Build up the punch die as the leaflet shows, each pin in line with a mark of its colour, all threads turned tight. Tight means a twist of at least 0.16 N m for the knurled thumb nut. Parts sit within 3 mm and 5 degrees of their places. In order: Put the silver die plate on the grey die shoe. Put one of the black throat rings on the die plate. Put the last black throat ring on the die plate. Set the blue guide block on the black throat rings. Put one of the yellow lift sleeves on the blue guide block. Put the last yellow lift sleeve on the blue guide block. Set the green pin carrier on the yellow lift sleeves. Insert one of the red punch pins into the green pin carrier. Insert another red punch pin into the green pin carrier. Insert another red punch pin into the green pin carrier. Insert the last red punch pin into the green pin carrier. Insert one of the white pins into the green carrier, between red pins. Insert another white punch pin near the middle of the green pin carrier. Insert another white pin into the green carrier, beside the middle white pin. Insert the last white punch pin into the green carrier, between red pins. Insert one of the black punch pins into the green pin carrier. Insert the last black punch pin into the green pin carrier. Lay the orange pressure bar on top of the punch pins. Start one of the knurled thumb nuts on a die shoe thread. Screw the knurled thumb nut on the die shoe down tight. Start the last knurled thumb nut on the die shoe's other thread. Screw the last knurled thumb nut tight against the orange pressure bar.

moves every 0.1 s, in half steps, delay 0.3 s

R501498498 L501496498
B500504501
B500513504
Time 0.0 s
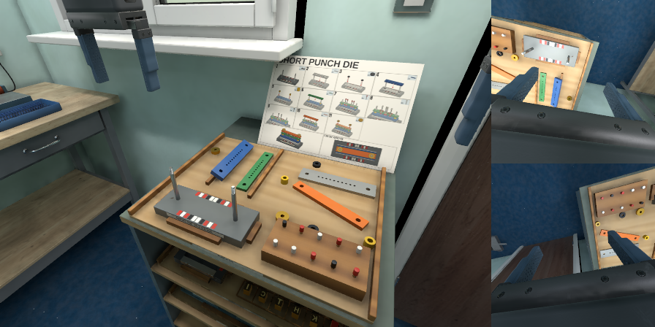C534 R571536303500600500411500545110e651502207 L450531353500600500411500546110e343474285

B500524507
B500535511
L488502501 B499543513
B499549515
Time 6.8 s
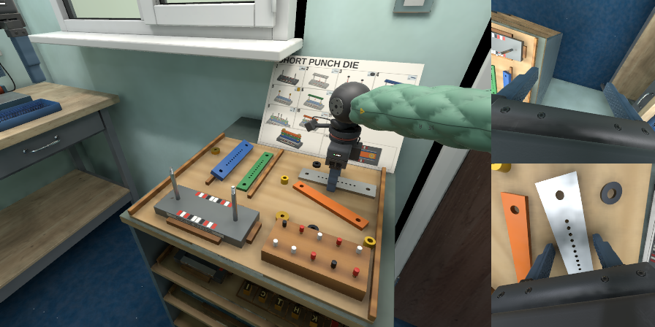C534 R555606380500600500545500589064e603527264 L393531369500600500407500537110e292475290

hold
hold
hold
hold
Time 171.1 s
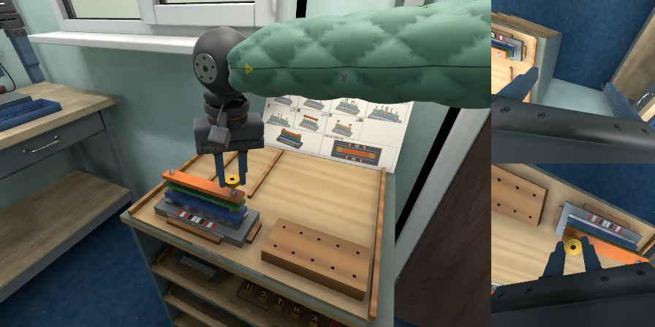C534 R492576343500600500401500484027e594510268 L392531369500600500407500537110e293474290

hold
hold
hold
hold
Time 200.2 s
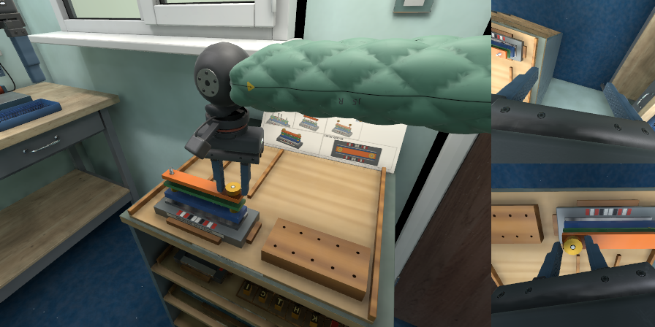C534 R492580343500600500401500515038e595518271 L393531369500600500407500537110e293474290

hold
hold
hold
R501498498502500499478
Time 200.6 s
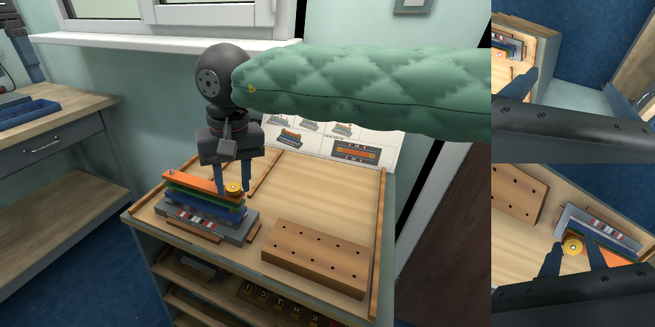C534 R492581343500600500404500473038e596522272 L393531369500600500407500537110e293474290

hold
hold
hold
hold
hold
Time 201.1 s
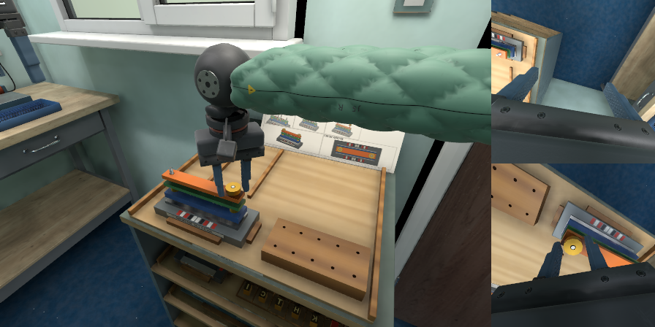C534 R492581343500600500404500473033e596522272 L393531369500600500407500537110e293474290

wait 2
R501496498500530500500
R501496498500562500500e494486502
R501496498500584500500
R501496498500598500500e490476501
R501496498500602500500
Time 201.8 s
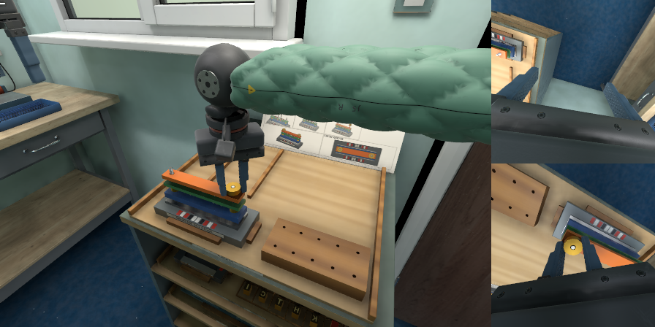C534 R492581343500600500402500482029e596522272 L393531369500600500407500537110e293474290

R501496496500602500500e491474498
R501496498501606502500
R501496498500604500500e487474499
R501496498500606500500
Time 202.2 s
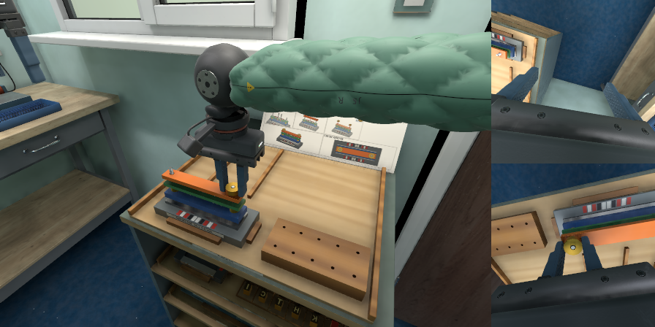C534 R492581343500600500413500549029e595516270 L393531369500600500407500537110e293474290

R499496498500604500500e485470500
R499496498500606500500
R499496498500606500500e483466499
R499496498500606500500
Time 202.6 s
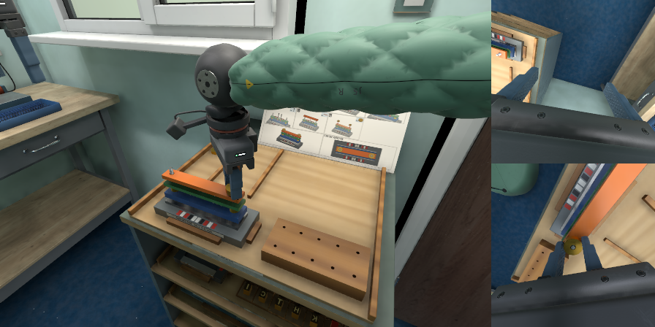C534 R492581343500600500475500597029e593509269 L393531369500600500407500537110e293474290

R501496498500606500500
R501496498500604500500e480466497
R501496498500606500500
R499496498500606500500e475460499
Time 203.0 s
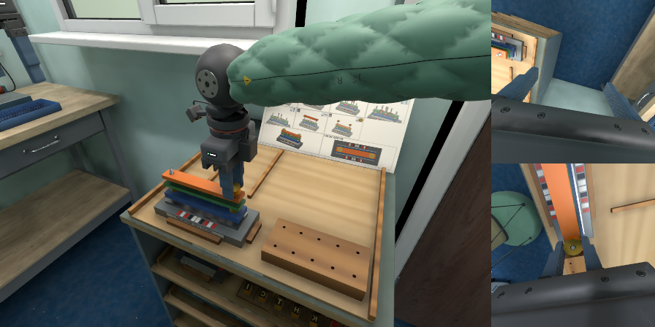C534 R492581343500600500552500585029e590501267 L393531369500600500407500537110e293474290

R499496498500604500500
R499496498500602500500
R501494498500602500500e468460497
R501494498500590500500
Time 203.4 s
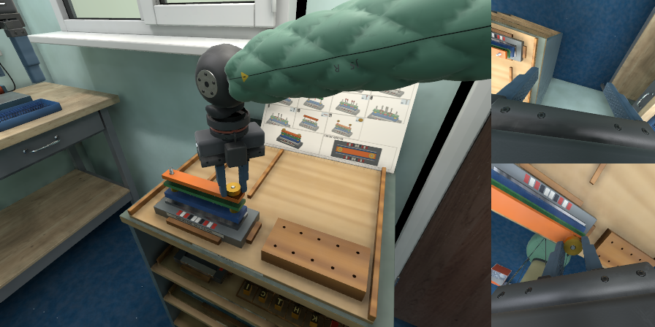C534 R492581343500600500598501522029e586492265 L393531369500600500407500537110e293474290

R501494498499570498500
R501494498500552500500
R499494498500540500500
R501494498500530500500
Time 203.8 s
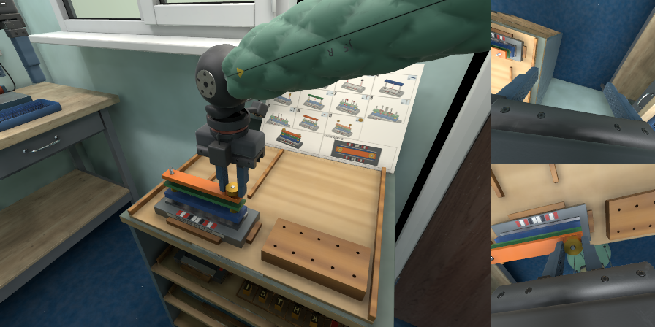C534 R492581343499600500587501451029e580483262 L393531369500600500407500537110e293474290

R499496498500522500500
R499496498500516500500
R501496498500512500500
R501496498502508499500
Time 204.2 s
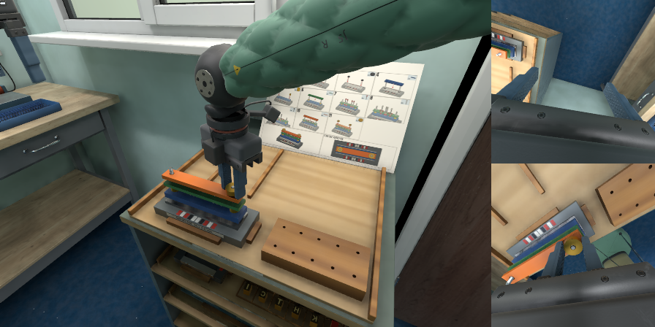C534 R492581343500600500567500426029e577479262 L393531369500600500407500537110e293474290

R501496498502506499500
hold
hold
R501496498501516502500e490496507
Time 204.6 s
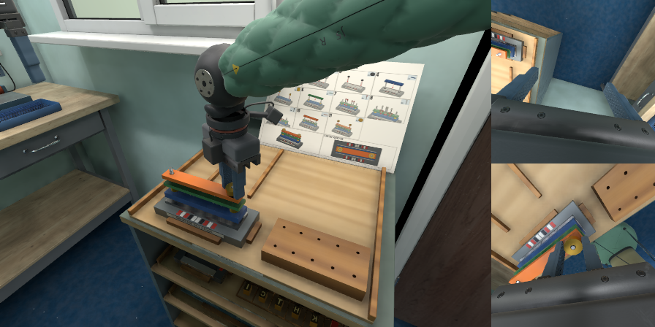C534 R492581343500600500560500420029e576478261 L393531369500600500407500537110e293474290

R501496498501528502500
R499496498500526500500
R499496498500522500500
R501496498500516500500
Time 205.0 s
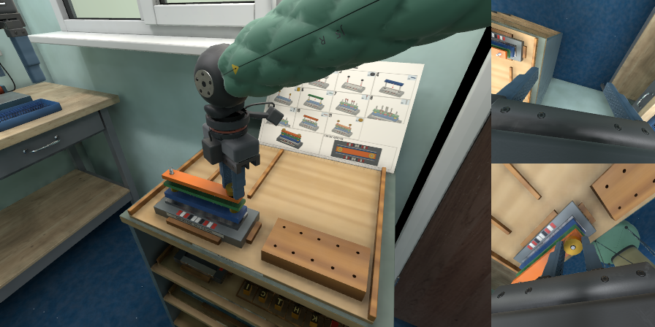C534 R492581343500600500555500416029e575476261 L393531369500600500407500537110e293474290

R501496498500512500500
R501496498500508500500
R499496498500506500500
hold
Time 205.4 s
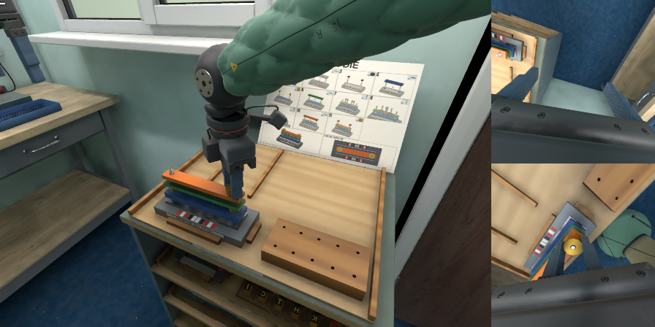C534 R492581343500600500540500408028e573474260 L393531369500600500407500537110e293474290

hold
R501496498500514500500
R501496498500526500500
R499496498500526500500
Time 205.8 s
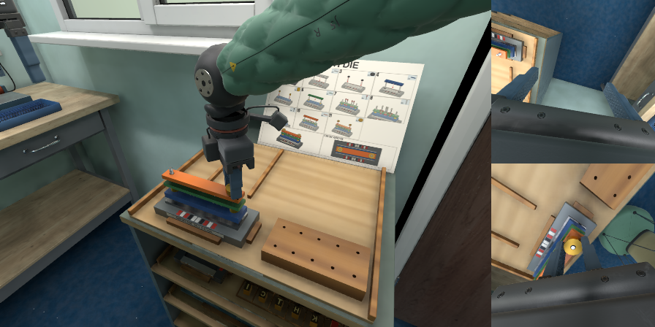C534 R492581343500600500535500406027e573473260 L393531369500600500407500537110e293474290

R499496498500524500500
R501496498502518499500
R501496498502512499500
R501496498500510500500
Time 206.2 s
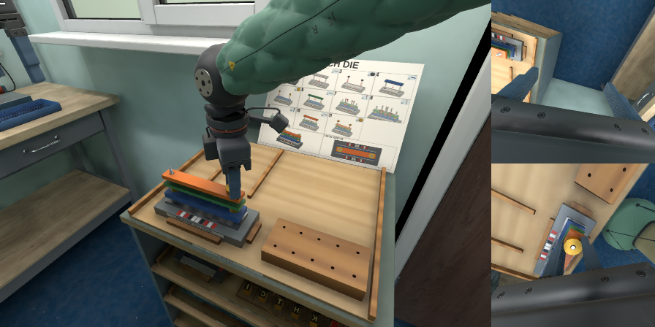C534 R492581343500600500522500403027e571471260 L393531369500600500407500537110e293474290

R499496498501510502500
hold
R501496498500504500500
hold
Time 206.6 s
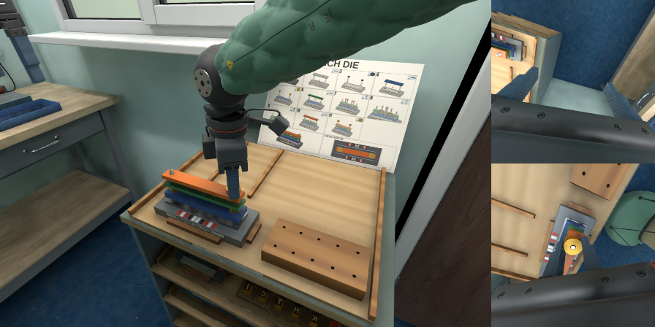C534 R492581343500600500514500401027e570470260 L393531369500600500407500537110e293474290

hold
R501496498500502500515
hold
hold
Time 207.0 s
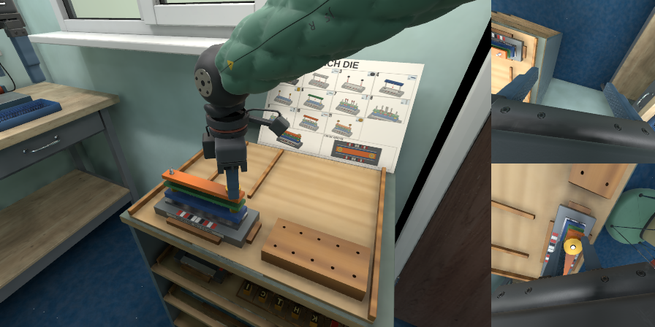C534 R492581343500600500512500401027e570470259 L393531369500600500407500537110e293474290

hold
hold
hold
R500470500500502500500
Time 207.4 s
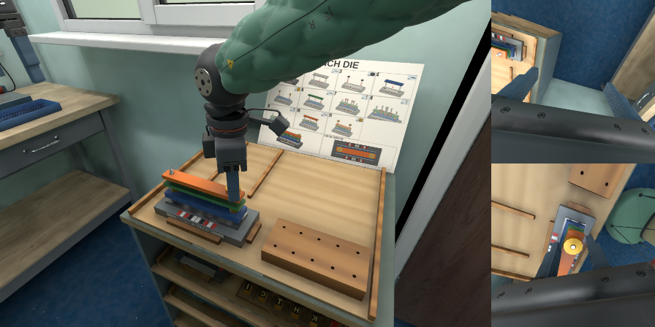C534 R492581343500600500511500401042e570470259 L393531369500600500407500537110e293474290

R498444509500504500503
R491448536502506499500
R485472563500508500500
R478502585500510500500
R478522600500512500500e445532584
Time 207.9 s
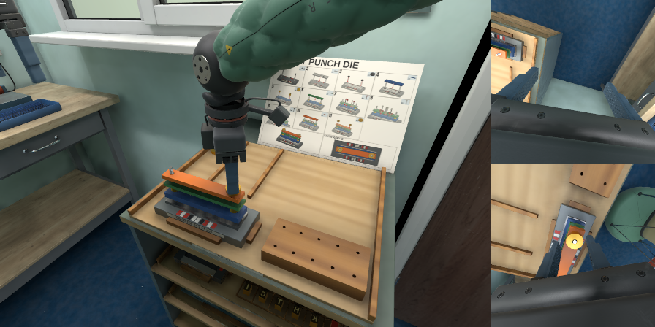C534 R492575344500600500509500400045e569468258 L393531369500600500407500537110e293474290

R477528600501512502500e443540585
R478528598502510501500
R478528600502510499500
R477528600502510499500
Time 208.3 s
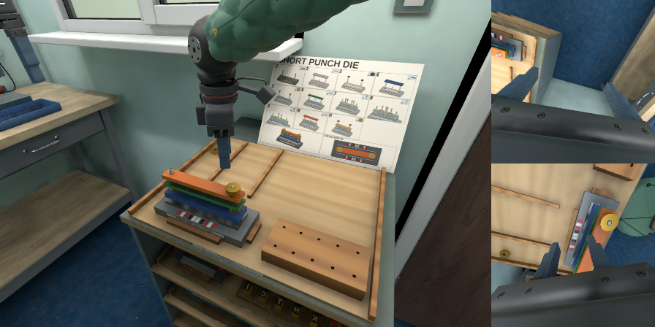C534 R487574362500600499502499400045e560471270 L392531369500600500407500537110e293474290

R476528598502510499500
R477530600502512499500
R477530600502512501500
R478530598502510501500
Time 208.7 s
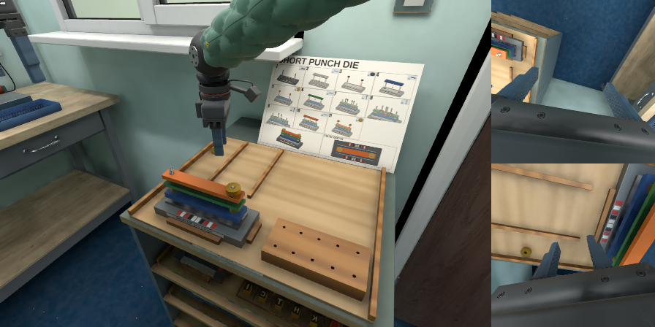C534 R482581385500600499494499400045e548480286 L393531369500600500407500537110e293474290

R478532598502510499500
R480536589502510499500
R487542556502508499500e457582552
R496540522e489570534
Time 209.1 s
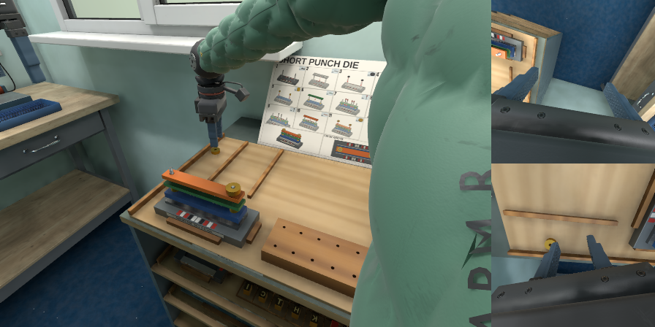C534 R476588407499600499486499401045e535494301 L393531369500600500407500537110e293474290

R504522505e497548520
Re493532512
hold
hold
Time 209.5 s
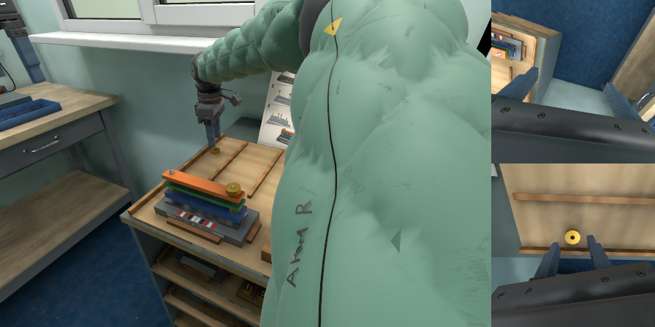C534 R473597421500600499480499402045e528507310 L392531369500600500407500537110e293474290

R498496499500508500500
R497496497500514500500
R497500497500522500500
R499508496502528499500
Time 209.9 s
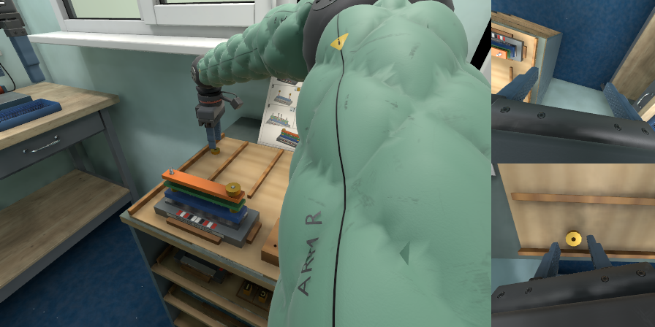C534 R473598421500600500480500402045e528509310 L392531368500600500407500537110e293474290

R499516496502522499500
R501522498500514500500
R501526498
R499526498
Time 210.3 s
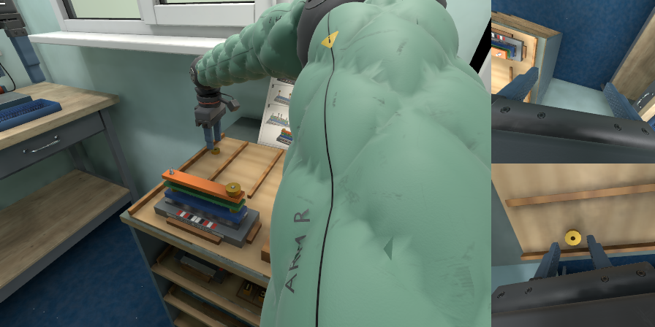C534 R472599421500600500465500406045e527508310 L393531369500600500407500537110e293474290

R499514496
R501502496
hold
R501496498
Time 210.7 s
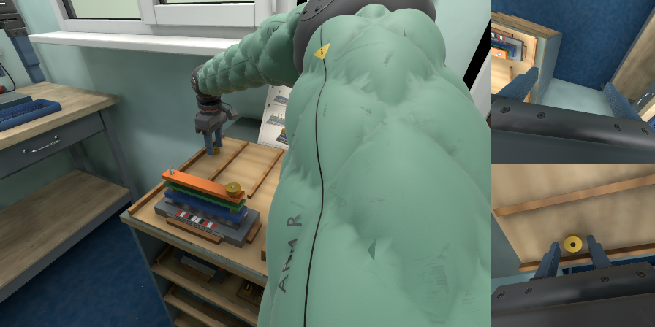C534 R472605421500600500459500409045e526511312 L393531369500600500407500537110e293474290

R501496498500500500474
hold
hold
hold
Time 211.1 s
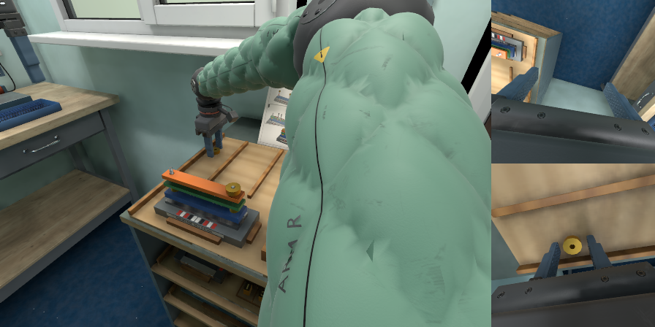C534 R472606421500600500459500409045e526511312 L393531368500600500407500537110e293474290

R501496498
hold
R501496498500500500490
hold
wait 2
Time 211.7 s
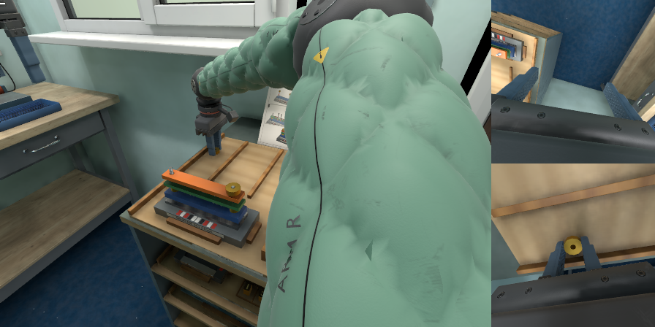C534 R472606421500600500459500409027e526511312 L393531369500600500407500537110e293474290

hold
R499470490500494500500
R495444476500486500500
R488432449502476501500
R482436422501468502500
R480444408500464500500
R476452403500462500500
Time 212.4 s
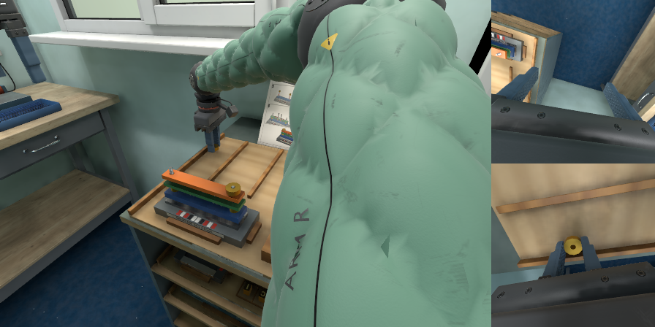C534 R472600419500600500464500407027e528507310 L393531369500600500407500537110e293474290

R476454401498462501500
R476456401498462501500
R476458401498464501500e524466468
R475456399498462501500
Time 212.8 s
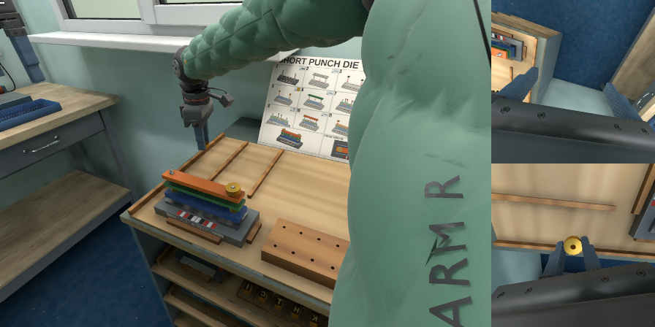C534 R467588400500600501490501401027e537493300 L393531368500600500407500537110e293474290

R475454397498462501500
R478460400500464500500
R481476418500470500500
R486490442498478501500
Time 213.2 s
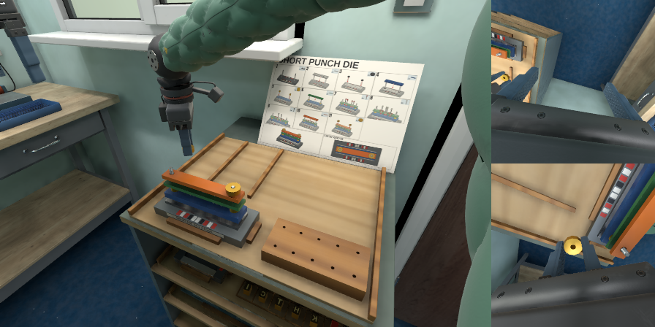C534 R462579379500600501518501402027e544483290 L393531369500600500407500537110e293474290

R493496467498488501500
R499498490
hold
hold
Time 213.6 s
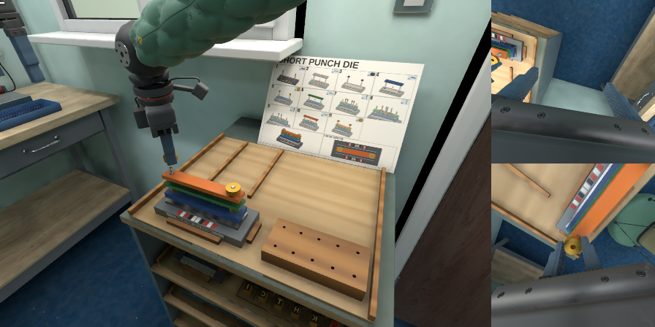C534 R457574362500600501540501408027e549478284 L393531368500600500407500537110e293474290

R501504496500500500500
R501512498
R501516498
R501514498
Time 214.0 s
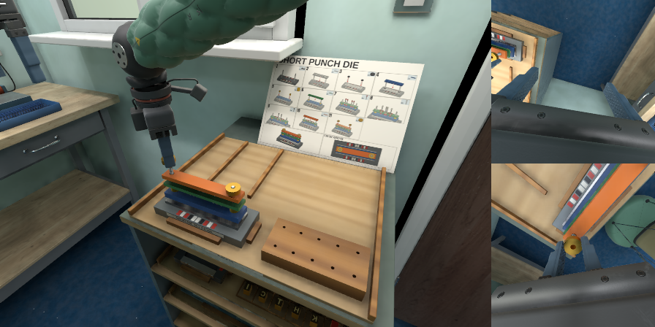C534 R457574361500600500541500409027e550478283 L393531369500600500407500537110e293474290

R501512498
R501510498
R501504498
hold
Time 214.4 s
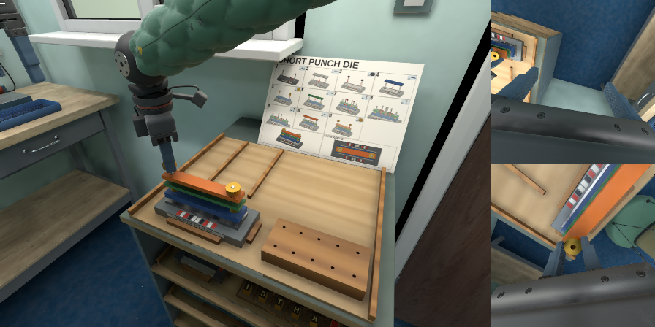C534 R457578361500600500541500409027e550480285 L393531369500600500407500537110e293474290

hold
R501498498500524500500
R501498498500550500500
R501498498500572500500
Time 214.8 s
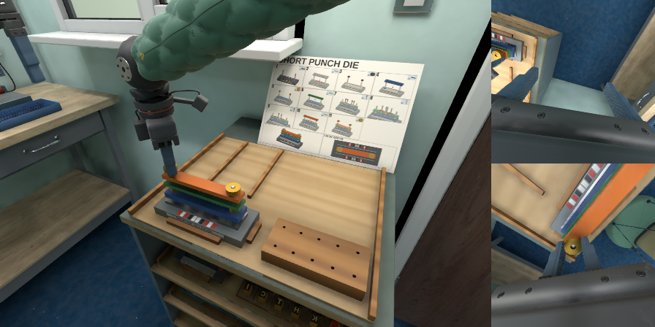C534 R457579360500600500541500409027e550480285 L393531368500600500407500537110e293474290

R501498498500582500500
R501498498500574500500e455468494
R501498498500556500500
R501498498500532500500
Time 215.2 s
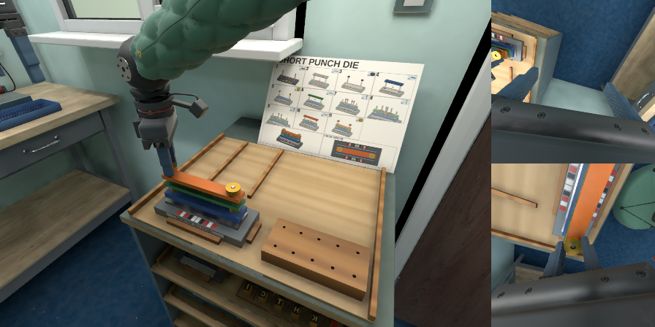C534 R457579360500600500501500400027e546476283 L393531369500600500407500537110e293474290

R501498498500510500511
hold
hold
hold
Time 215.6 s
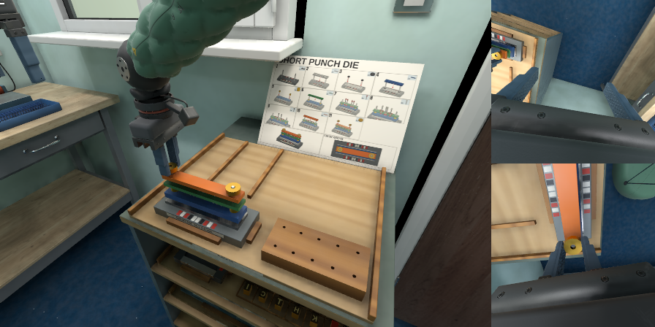C534 R457579360500600500466500406027e539469280 L392531369500600500407500537110e293474290

hold
hold
R501498498502470499500
R501498498502438499500
R501498498500418500500
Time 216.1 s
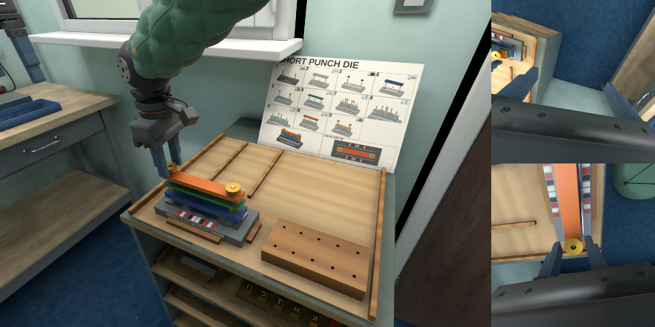C534 R457580361500600500467500406038e539469280 L393531369500600500407500537110e293474290

R501498498500404500500
R501498498500398500500
R499496498500392500500
R499496498500394500500
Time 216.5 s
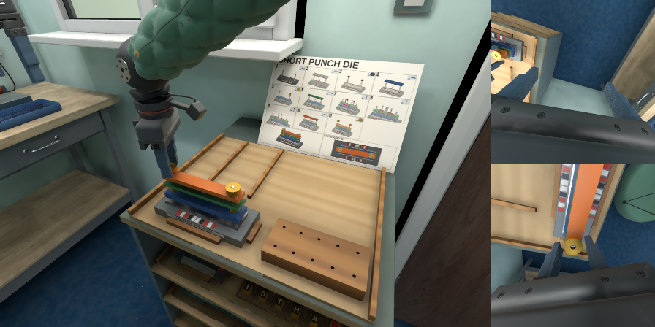C534 R457580360500600500507500400038e545475283 L393531369500600500407500537110e293474290

R499498496500392500500e524558526
R501498498500394500500
R501496498502396499500
R501498498501394502500e519556524
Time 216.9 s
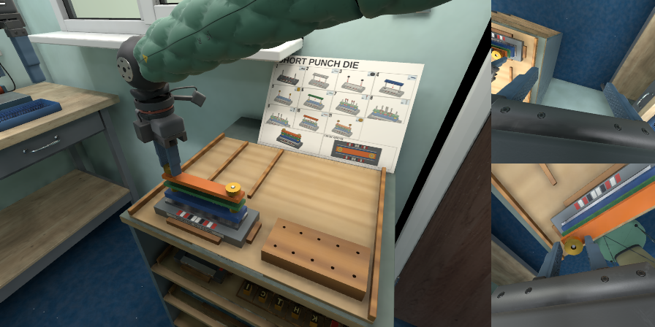C534 R457580361500600500576500435038e554487288 L393531369500600500407500537110e293474290

R501498498500394500500
R501498498500394500500
R501498496500396500500e512550520
R501498498500396500500
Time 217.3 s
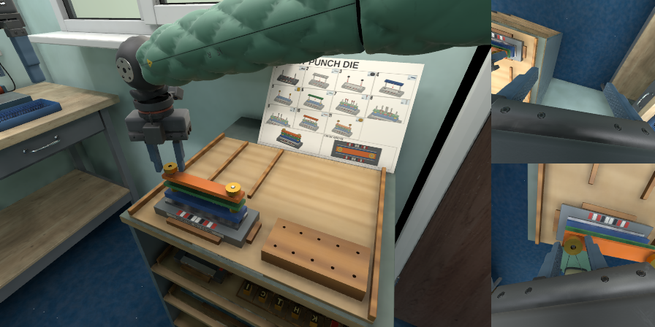C534 R457580361500600500600500510038e560497291 L393531369500600500407500537110e293474290

R499496498500394500500
R501498498500394500500e507546517
R501498498501394502500
R501498496501394502500e504540513
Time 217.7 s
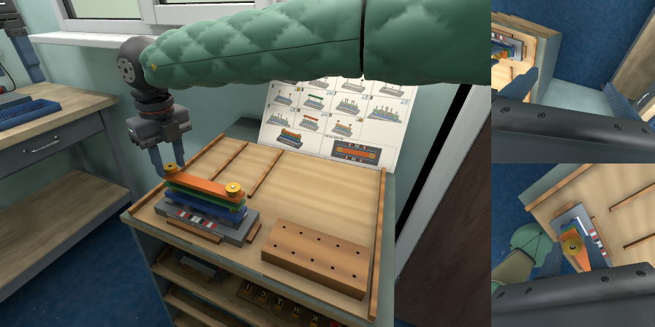C534 R457580361500600500562500579038e563507294 L393531369500600500407500537110e293474290

R501498496500394500500
R501496498500394500500
R501496498500394500500
R501498498500394500500e498534513
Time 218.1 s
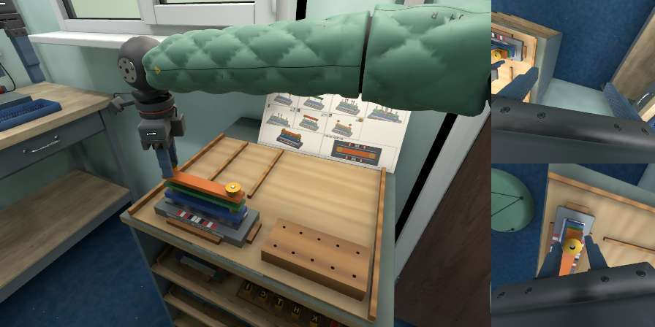C534 R457580361500600500486500599038e566515296 L393531369500600500407500537110e293474290

R501498498502394499500
R501496498502394499500
R499498498500394500500
R501498498500396500500e495530512
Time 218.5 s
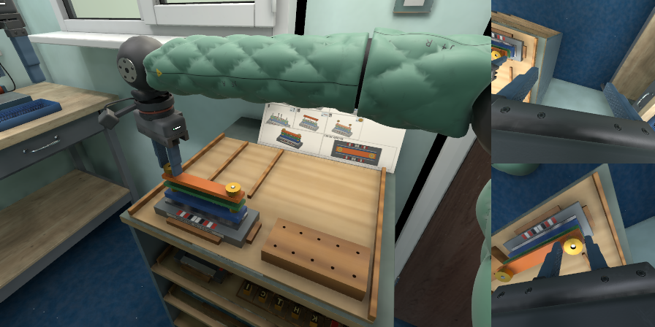C534 R457580361500600500418500558038e567522298 L393531369500600500407500537110e293474290

R501498498500398500500
R501496496500410500500
R501498496500432500500
R499496498500462500500
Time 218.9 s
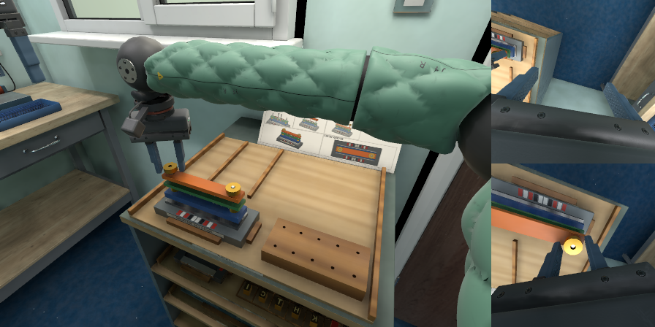C534 R457580361500600500402500482038e568528299 L393531369500600500407500537110e293474290

hold
R501498498
hold
R501498498500500500478
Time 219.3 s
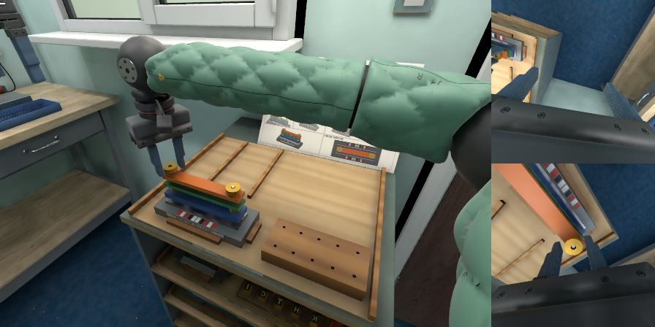C534 R457580361500600500424500435038e568532300 L393531369500600500407500537110e293474290

hold
hold
hold
hold
